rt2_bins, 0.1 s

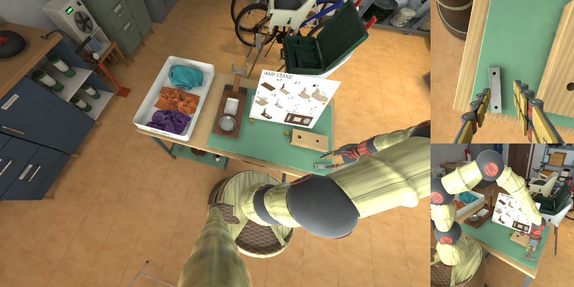R 287 -425 877, 1 2 -100, 99 11 1, 42. Base. Camera 30 191 1676, 36 4 -93, 9 -100 0

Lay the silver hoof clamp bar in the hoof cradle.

0 125 125 126 128 128 128 174 128 128 128
